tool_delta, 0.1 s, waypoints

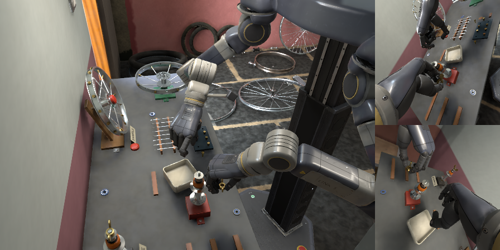R 4 618 617, -4 100 -8, -41 -9 -91, 21, tips 16 22 106, 17 72 108, 6 44 74, -10 40 66, -21 39 60. L 95 623 495, -3 100 2, 86 4 -51, 10, tips 15 -34 124, 21 -60 126, 4 -57 126, -12 -52 122, -27 -54 109. Base. Camera 1617, 0 64 77, 100 0 0

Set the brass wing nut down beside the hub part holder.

R548555496508499509501t500500500i500500500m500500500r500500500l500500500 L501532579500501503490t501488496i499509497m500504498r500500500l500501501 B500500500
